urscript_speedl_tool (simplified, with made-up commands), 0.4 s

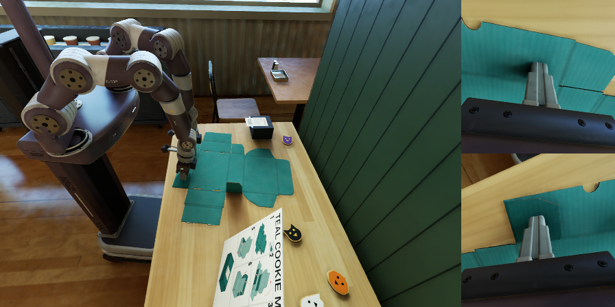R -181 740 617, -18 98 1, 9 1 100, 0. L -158 750 777, 1 100 -1, 9 1 100, 0. Base. Camera 1545, 2 69 72, 100 -3 0

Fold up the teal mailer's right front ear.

right: speedl(in_tool([0.019, -0.087, -0.108, 0.00, 0.00, 0.00]), a=5)
right: rq_move(255)
left: speedl(in_tool([0.000, 0.000, 0.000, 0.00, 0.00, 0.00]), a=5)
left: rq_move(254)
set_base([0.000, 0.000, 0.000])
